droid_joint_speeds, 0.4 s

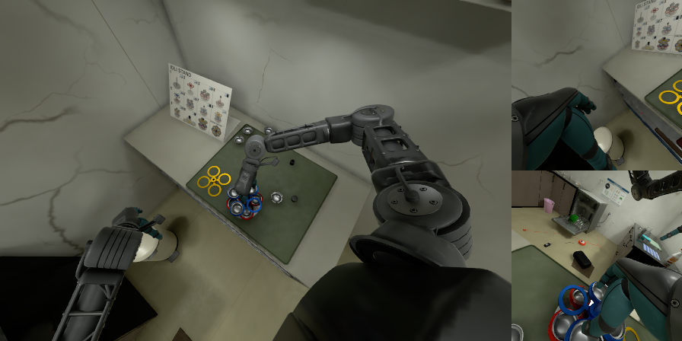R joints 44 64 -71 108 102 -60 -69, 375 -210 988, -8 0 -100, -17 99 1, 43, tips 15 7 124, 15 86 125, 6 43 74, -10 40 66. L joints 49 37 -61 115 28 -88 63, 527 102 1107, 0 0 -100, -100 0 0, 96, tips 15 12 123, 21 -106 124, 4 -106 125, -13 -107 122. Torso joints 528. Base. Camera 201 -48 1672, 29 -35 -89, -76 -65 0

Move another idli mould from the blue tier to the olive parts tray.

[0.18, -0.33, 0.06, -0.35, 0.02, -0.22, 0.23, 0.55, 0.000, 0.000, 0.000, 0.000, 0.000, 0.000, 0.000, 0.000, 0.000, 0.000, 0.000, 0.000, 0.00, 0.00, 0.00, 0.00, 0.00, 0.00, 0.00, 0.00, 0.000, 0.000, 0.000, 0.000, 0.000, 0.000, 0.000, 0.000, 0.000, 0.000, 0.000, 0.000, 0.000, 0.000, 0.000, 0.000]
